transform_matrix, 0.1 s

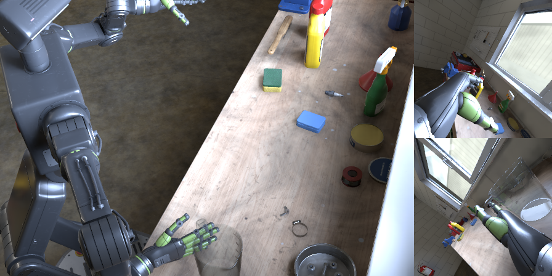R 228 -351 93, 53 85 0, 84 -53 5, 48, tips 69 88 87, 34 146 94, 5 155 100, -23 148 93, -49 123 83. L 492 125 381, 65 -66 -37, -75 -63 -20, 96, tips 15 12 123, 21 -106 124, 4 -106 125, -13 -107 122, -28 -104 102. Camera 54 -1158 1202, 23 67 -71, 92 -38 -6
right matrix: -0.040 0.844 0.534 0.228 0.022 -0.534 0.845 -0.351 0.999 0.045 0.003 0.093; gripper: 0.048; thumb: 0.069 0.088 0.087; index: 0.034 0.146 0.094; middle: 0.005 0.155 0.100; ring: -0.023 0.148 0.093; little: -0.049 0.123 0.083
left matrix: 0.098 -0.750 0.655 0.492 -0.407 -0.630 -0.661 0.125 0.908 -0.202 -0.367 0.381; gripper: 0.096; thumb: 0.015 0.012 0.123; index: 0.021 -0.106 0.124; middle: 0.004 -0.106 0.125; ring: -0.013 -0.107 0.122; little: -0.028 -0.104 0.102

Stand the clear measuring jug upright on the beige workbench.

right matrix: -0.041 0.846 0.532 0.196 0.019 -0.532 0.846 -0.353 0.999 0.045 0.006 0.090; thumb: 0.069 0.088 0.086; middle: 0.005 0.157 0.097; little: -0.049 0.124 0.082
left matrix: 0.097 -0.749 0.655 0.492 -0.406 -0.631 -0.661 0.125 0.909 -0.202 -0.366 0.381
